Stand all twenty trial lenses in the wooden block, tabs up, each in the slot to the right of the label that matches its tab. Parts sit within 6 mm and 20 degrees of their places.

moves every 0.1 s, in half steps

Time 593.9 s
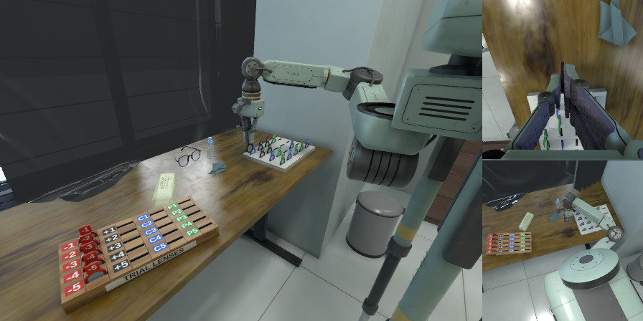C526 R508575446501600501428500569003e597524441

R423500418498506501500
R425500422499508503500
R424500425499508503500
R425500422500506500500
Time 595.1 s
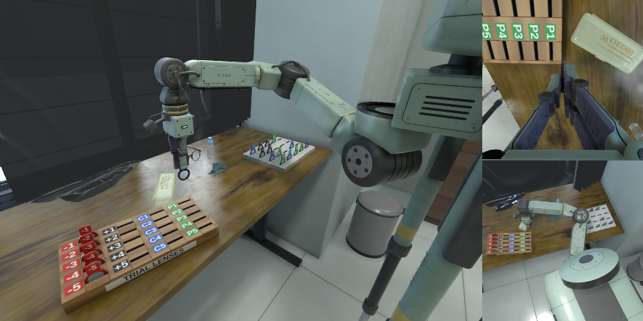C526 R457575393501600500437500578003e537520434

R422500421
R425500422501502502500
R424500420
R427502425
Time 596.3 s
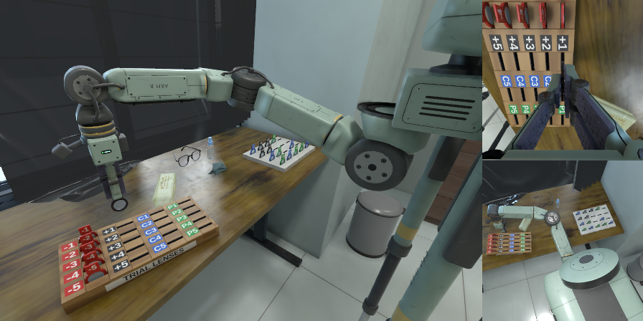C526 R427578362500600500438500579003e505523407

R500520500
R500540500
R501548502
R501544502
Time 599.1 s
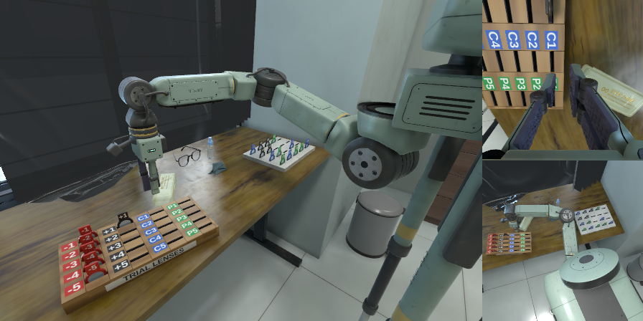C526 R444584382499600500437500578018e521525425

R572500584501496497500
R569500584501494497500
R571502587499494498500
R572502584499494498500
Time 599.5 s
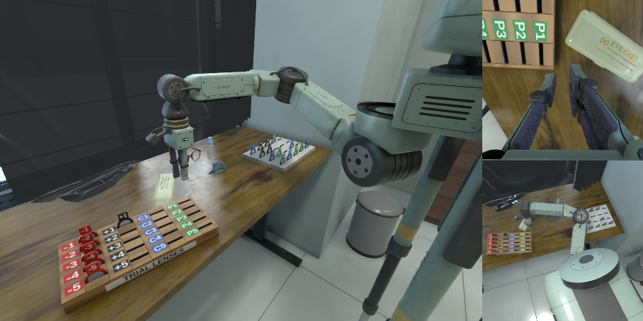C526 R460585401500600500434500575018e540524437

R572500584500494500500
R572500584502492499500
R572500584501492497500
R570500585499492498500
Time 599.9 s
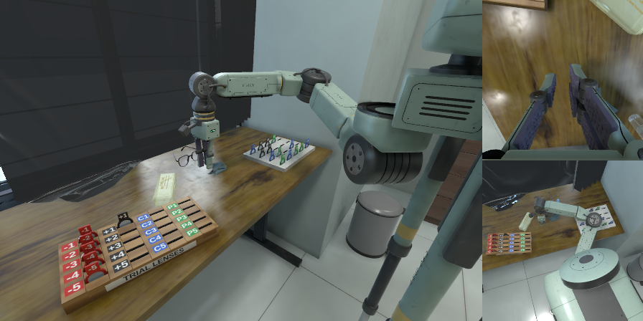C526 R473584417500600500430500572018e560526443

R569500584500492500500
R571500583502492499500
R571500583502492499500
R569500584500494500500
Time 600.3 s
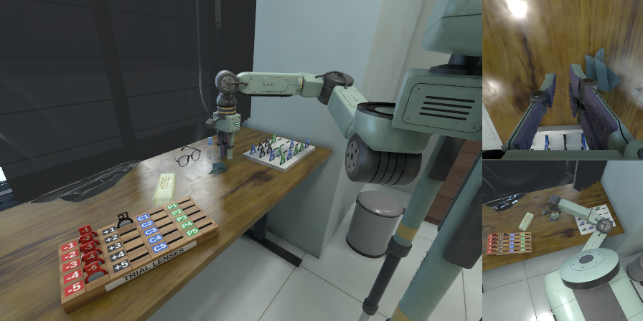C526 R491584438499600500426499567018e579528445

R569500584499494498500
R569500584501494497500
R572500584502496499500
R572500584502496499500
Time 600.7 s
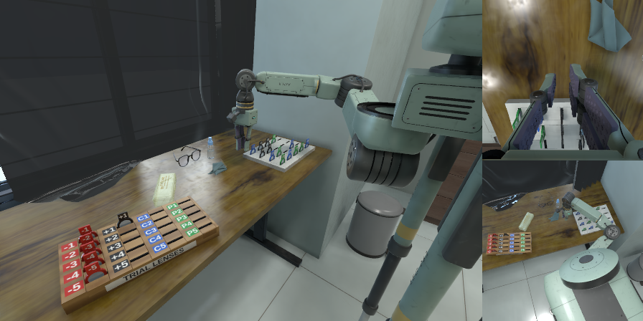C526 R507584456499600500423500564018e594530444

R571500583502496499500
R569500584
R572500586
R572502584500500500500
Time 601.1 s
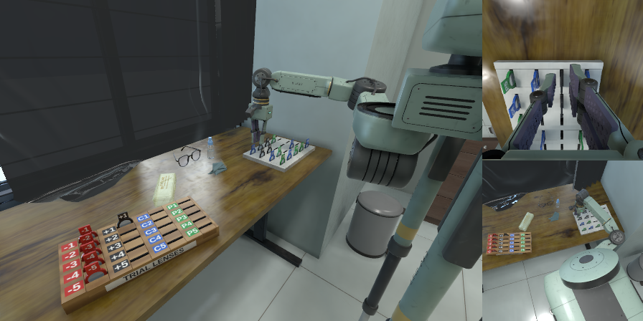C526 R522584475500600500422500563018e605532441

R566506578
R558512571
R549516558
R531520538
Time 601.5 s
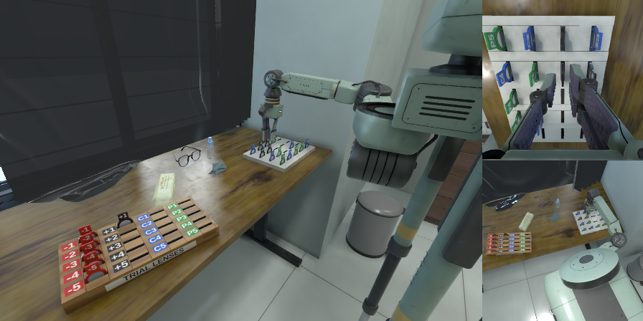C526 R534587489499600500422500563018e610535440

R515522519
R506516508
hold
hold
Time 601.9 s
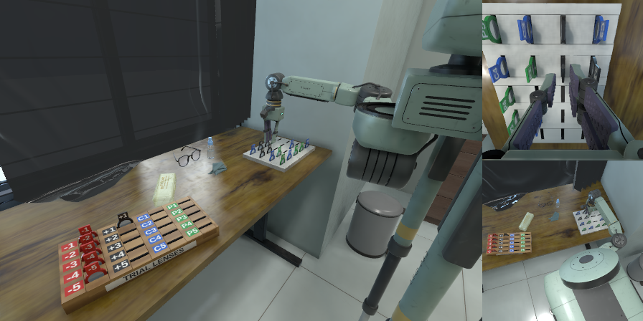C526 R536590491500600500422500563018e610537440

hold
R498512501
R498524501
R500528500
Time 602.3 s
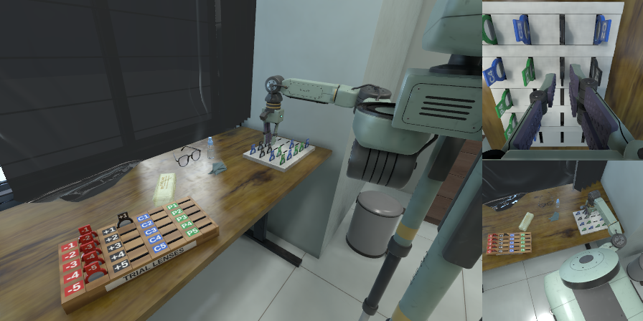C526 R535593491500600500422500563018e610538440

R500522500500500500482
R500516500
R500510500
hold
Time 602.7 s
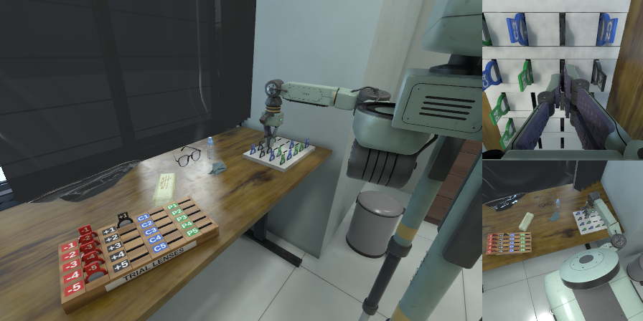C526 R535596491500600500422500563003e611539441

hold
R500476500
R498450496
R492426489
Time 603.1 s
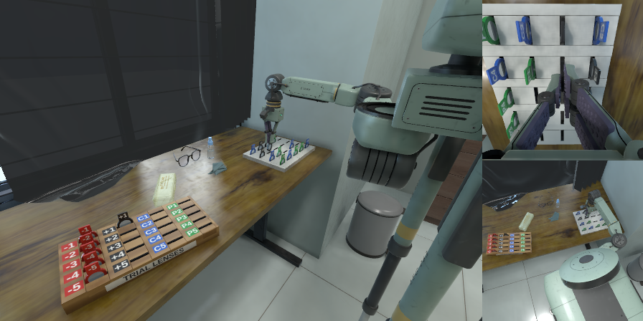C526 R535589490500600500422499563003e610537440

R483414477
R464428453
R446450431
R436474416
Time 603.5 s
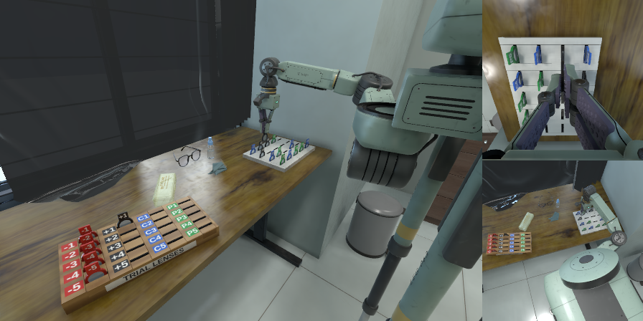C526 R526575479500600501422499563003e607528440

R435492415499502498500
R433500411498504501500
R435502415498504501500
R435500415498506501500
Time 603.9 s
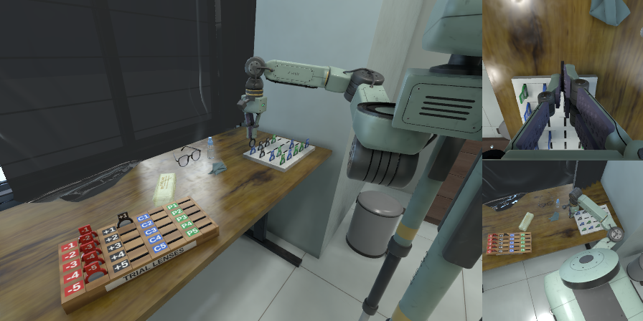C526 R511574459500600501424500565003e600525441

R435500415498506501500
R434500413500506500500
R436500416500508500500
R436502416498508501500
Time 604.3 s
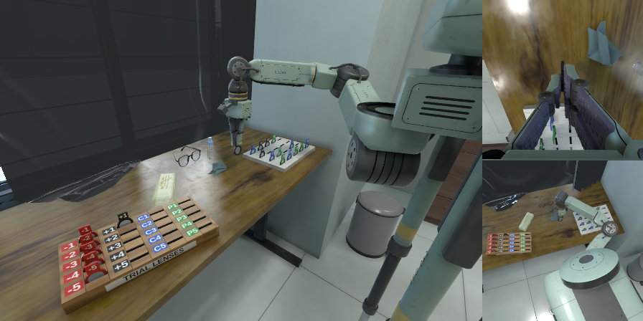C526 R497574440500600501428500569003e589522443

R432500414498508501500
R434500413498508501500
R434500413500508500500
R434500413500506500500
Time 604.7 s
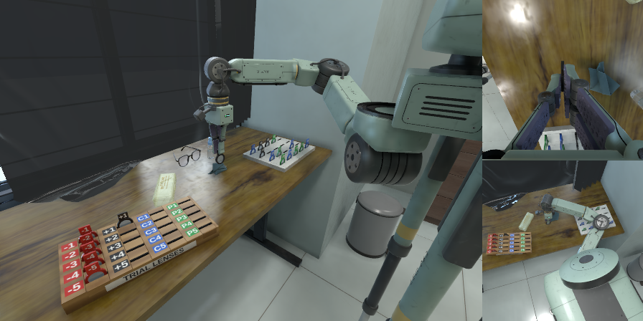C526 R482574421501600501432500573003e572518442

R434500413498506501500
R432500414499508503500e414502487
R432500414499506503500e406526489
R434500413500506500500e404522481
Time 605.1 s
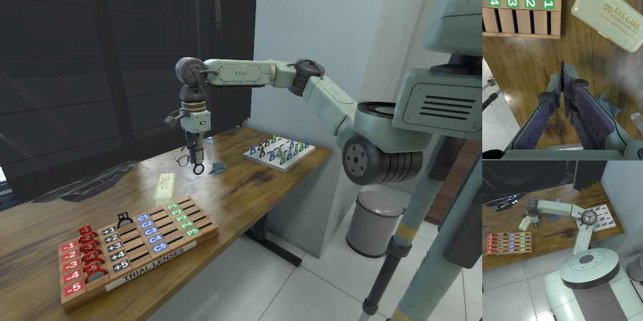C526 R467575402500600500436500577003e552519440

R435502415
R434500413501504502500
R434500413
R434500413498502501500
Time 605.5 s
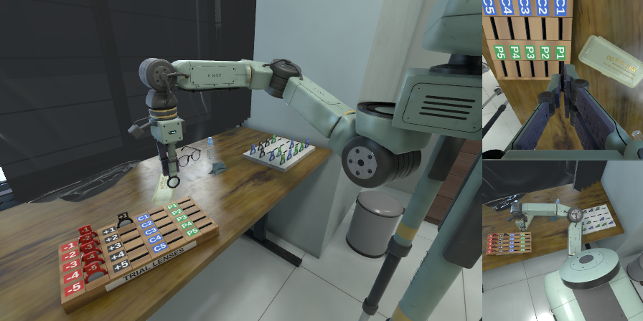C526 R453575383501600501438500578003e532519431

R435500415
R435502415
R437502418
R444506428
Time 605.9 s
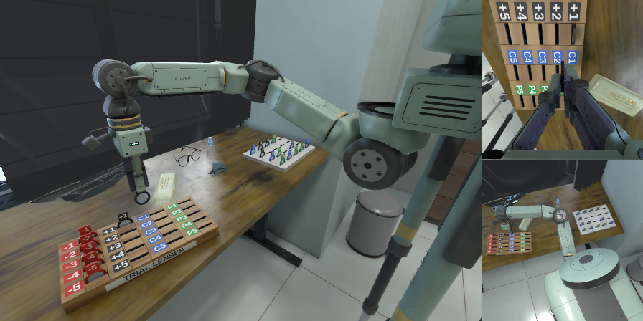C526 R439575364501600500438501579003e514520417

R453510441
R468512460
R481512476
R491508491
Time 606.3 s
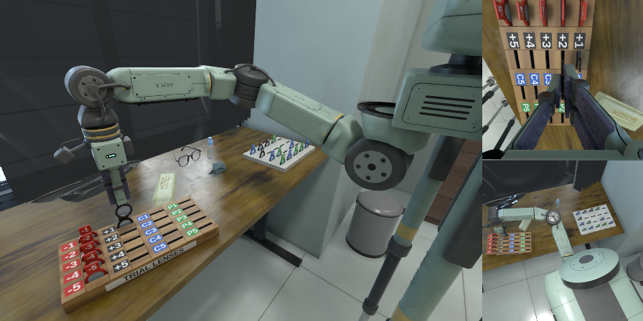C526 R432578356501600500438501579003e506522408

R497504499
hold
hold
R502520499
